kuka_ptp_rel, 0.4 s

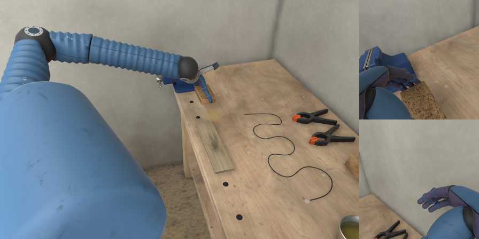R joints 65 57 -29 111 62 -64 75, 801 -326 282, 36 67 -65, 92 -36 13, 116, tips 15 -27 139, 23 111 142, 6 111 142, -11 112 137. L joints 122 45 -121 103 56 -61 126, 871 252 78, 32 -31 -90, -70 -72 0, 107, tips 15 15 142, 23 -107 143, 6 -107 142, -11 -107 137. Torso joints 235. Camera 27 -204 704, 63 46 -63, 55 -83 -4

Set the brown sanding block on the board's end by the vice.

R: PTP_REL {A1 -0.03, A2 -0.05, A3 -0.03, A4 -0.05, A5 -0.03, A6 0.03, A7 -0.03}
L: PTP_REL {A1 1.39, A2 0.13, A3 0.62, A4 11.37, A5 -2.65, A6 -7.06, A7 8.64}
L: GRIP(91.5)
L: SET_thumb({thumb_x 1.3, thumb_y -0.8, thumb_z -0.2})
